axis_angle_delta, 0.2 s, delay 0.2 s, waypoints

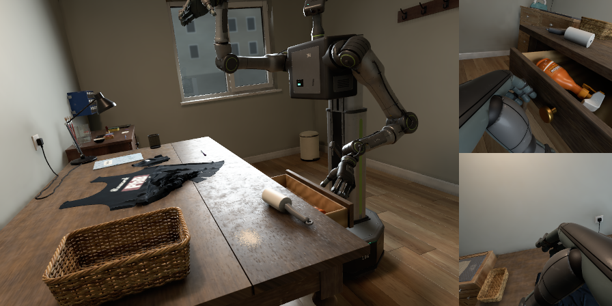R 696 76 1458, 23 73 -64, 96 -27 4, 114, tips 18 -13 147, 25 124 148, 5 125 149, -15 125 145, -33 123 122. L 334 406 668, 66 -24 -71, -34 -94 0, 99, tips 18 3 148, 24 -114 149, 5 -114 149, -15 -115 144, -32 -113 127. Camera 987 1306 1172, -27 -93 -26, -94 31 -12

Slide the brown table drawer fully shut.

right position: 0.1 0.0 0.0; rotation: 0.65 -0.68 0.33 0.1
left position: 10.8 0.0 0.0; rotation: 0.36 -0.14 -0.92 0.4; gripper: 9.9; thumb: 0.0 0.0 0.0; index: 0.1 -0.1 0.0; middle: 0.0 0.0 0.0; ring: 0.0 0.0 0.0; little: -0.1 -0.3 -0.1
